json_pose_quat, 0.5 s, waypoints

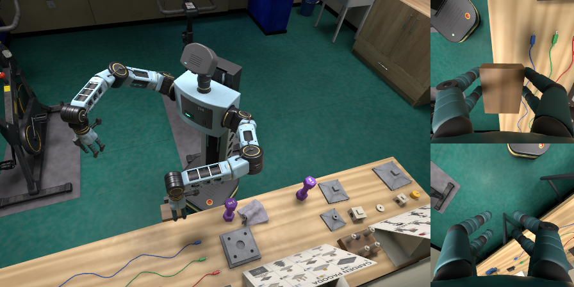R 572 -222 289, 0 0 -100, -12 99 0, 33, tips 18 -24 131, 19 24 131, -19 24 131, -19 -24 131. L 537 217 180, 0 -1 -100, 65 76 -1, 64, tips 19 40 131, 19 -40 131, -19 -40 131, -19 40 131. Base. Camera 849 568 1206, -53 -32 -78, -56 82 4
{"right": {"position": [0.572, -0.222, 0.289], "rotation": [0.001, 0.059, -0.998, 0.000], "gripper": 0.033, "thumb": [0.018, -0.024, 0.131], "index": [0.019, 0.024, 0.131], "middle": [-0.019, 0.024, 0.131], "ring": [-0.019, -0.024, 0.131]}, "left": {"position": [0.537, 0.217, 0.180], "rotation": [0.004, 0.346, 0.938, -0.005], "gripper": 0.064, "thumb": [0.019, 0.040, 0.131], "index": [0.019, -0.040, 0.131], "middle": [-0.019, -0.040, 0.131], "ring": [-0.019, 0.040, 0.131]}, "base": [0.000, 0.000, 0.000]}

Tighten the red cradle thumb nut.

{"right": {"rotation": [0.001, 0.059, -0.998, 0.001], "thumb": [0.018, -0.025, 0.131], "index": [0.019, 0.025, 0.131]}, "left": {"position": [0.522, 0.257, 0.055], "rotation": [0.003, 0.324, 0.946, -0.007], "gripper": 0.049, "thumb": [0.019, 0.023, 0.129], "index": [0.017, -0.013, 0.126], "middle": [-0.021, -0.012, 0.126], "ring": [-0.021, 0.013, 0.126]}}
